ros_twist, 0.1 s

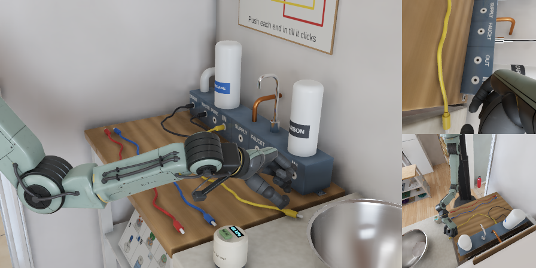R 832 -26 910, 75 -23 -61, 33 94 5, 12, tips 22 34 129, 23 78 130, 8 53 89, -13 49 79. Base. Camera 568 -889 1465, 6 91 -41, 100 -7 0

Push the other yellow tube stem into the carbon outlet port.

twist: {linear: {x: -0.001, y: -0.002, z: -0.019}, angular: {x: -0.02, y: -0.01, z: 0.53}}
gripper: {position: 0.012}
thumb: {thumb_x: 0.000, thumb_y: 0.000, thumb_z: 0.000}
index: {index_x: 0.000, index_y: 0.000, index_z: 0.000}
middle: {middle_x: 0.000, middle_y: 0.000, middle_z: 0.000}
ring: {ring_x: 0.000, ring_y: 0.000, ring_z: 0.000}
cmd_vel: {linear: {x: 0.000, y: 0.000}, angular: {z: 0.00}}
